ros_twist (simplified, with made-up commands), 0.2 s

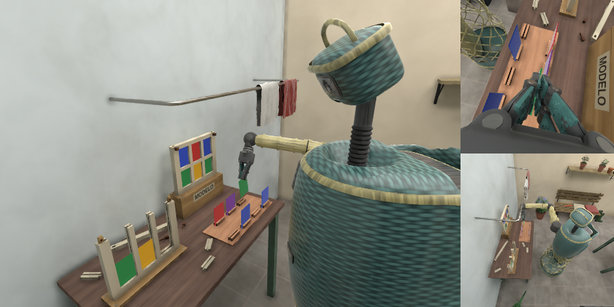R 292 -761 192, 25 48 -84, 82 -57 -8, 3. Base. Camera 356 521 801, 0 -94 -34, -100 1 -3

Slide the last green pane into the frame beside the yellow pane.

twist: {linear: {x: 0.043, y: 0.174, z: 0.153}, angular: {x: 0.00, y: 0.25, z: 0.03}}
gripper: {position: 0.000}
cmd_vel: {linear: {x: 0.000, y: 0.000}, angular: {z: 0.00}}
